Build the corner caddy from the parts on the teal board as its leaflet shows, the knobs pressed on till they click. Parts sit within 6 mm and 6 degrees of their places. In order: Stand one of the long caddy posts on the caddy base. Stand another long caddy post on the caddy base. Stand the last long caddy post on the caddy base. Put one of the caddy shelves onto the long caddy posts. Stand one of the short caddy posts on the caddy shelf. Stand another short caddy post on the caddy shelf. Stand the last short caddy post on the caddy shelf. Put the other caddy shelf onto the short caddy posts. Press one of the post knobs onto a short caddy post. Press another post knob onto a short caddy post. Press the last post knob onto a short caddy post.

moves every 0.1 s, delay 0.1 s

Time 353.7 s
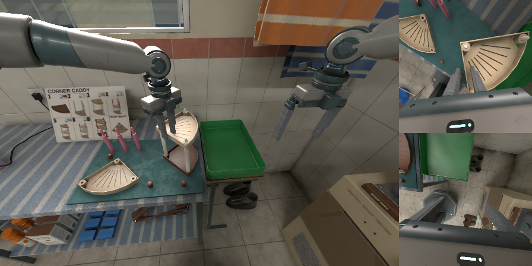C541 R583582342500600500600500509128e635490279 L470593358500600501564499577030e399508314

L464459516500516500500
L451471523500521500504e476505490
L445489526500523500500e474514493
L444505527500525500503e475520496
L446516526500525501500
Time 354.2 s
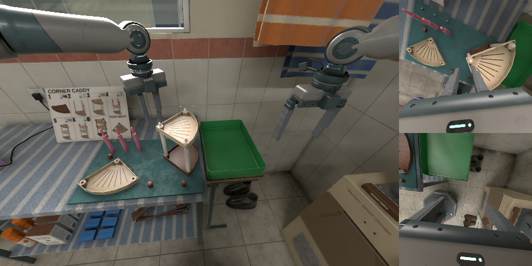C541 R583582342500600500600500509128e635490279 L454581365501600501581499559038e391507309

L448521525500525501503
L449525524500525501500
L448527525501525500500
L446530526501523501500e484528501
L447532525501521501500e487527502
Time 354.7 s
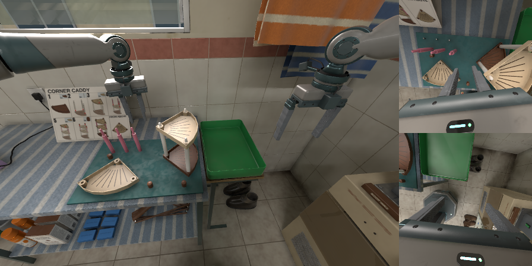C541 R583582342500600500600500509128e635490279 L434590376501600500596499527041e381518308

L458531520501516501500e492522503
L471528513501511501500
L485519507
hold
L498502500500501500500
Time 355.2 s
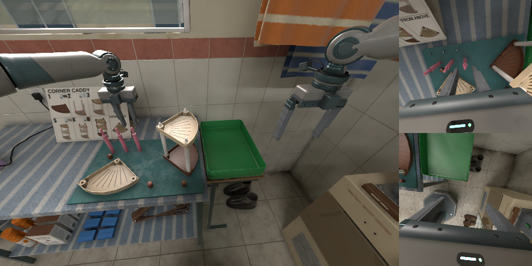C541 R583582342500600500600500509128e635490279 L420601383500600500600500509041e377526308

hold
hold
hold
L500506499
L500514499
L500526499
